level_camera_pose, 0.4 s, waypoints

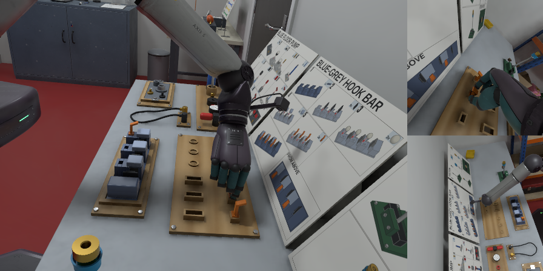R 103 396 520, 0 100 0, 1 0 -100, 1, tips 15 35 124, 16 59 125, 7 44 74, -10 40 65, -22 39 59. Camera 424, 5 47 88, 99 -10 0
R526599380500600500501500400001t500500500i500500500m500500500r500500500l500500500

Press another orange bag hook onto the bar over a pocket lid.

R526595380500600500501500400000t501511496i501490496m500500495r500500496l501500496
